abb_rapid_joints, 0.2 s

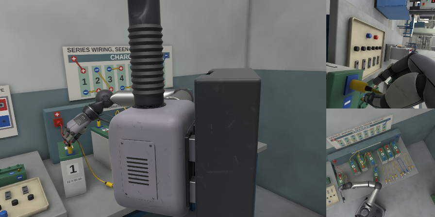R joints 101 92 84 127 -79 -44 -63, 453 -216 211, 60 -9 -80, 15 99 1, 8, tips 12 24 105, 13 53 106, 5 36 58, -8 33 51. Torso joints 703. Base. Camera -119 422 503, 31 -92 -22, -95 -31 -4
MoveAbsJ [100.8,92.4,84.2,127.2,-78.6,-44.2,-62.7], vmax, fine, tool0;
g_MoveTo 8.5;
Set_thumb [12.2,23.8,104.6];
Set_index [13.4,53.3,106.0];
Set_middle [5.5,36.5,58.4];
Set_ring [-8.3,33.4,50.8];
Set_torso [703.5];
Set_base [0.0,0.0,0.0];

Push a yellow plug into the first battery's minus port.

MoveAbsJ [104.5,94.7,87.7,128.1,-71.9,-56.8,-60.2], vmax, fine, tool0;
g_MoveTo 28.0;
Set_thumb [12.9,11.6,104.6];
Set_index [12.9,67.4,105.0];
Set_middle [5.5,36.5,60.1];
Set_ring [-8.3,34.0,55.3];
Set_base [0.1,-0.1,0.0];
